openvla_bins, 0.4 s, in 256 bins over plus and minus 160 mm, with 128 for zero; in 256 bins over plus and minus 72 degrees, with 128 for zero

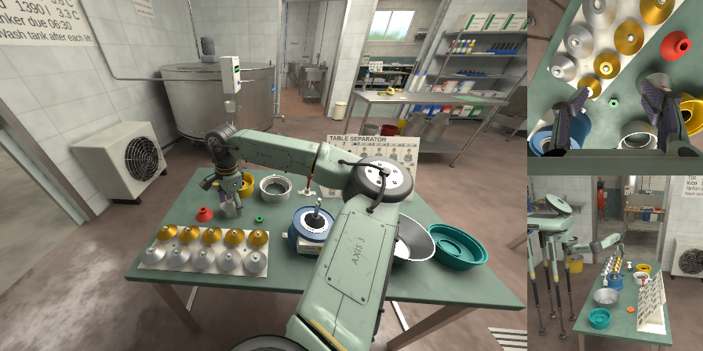R -108 104 607, 0 81 58, -59 -47 66, 86. Base. Camera 587, 0 -81 -58

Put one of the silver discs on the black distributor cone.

72 151 119 128 124 125 183 128 128 128
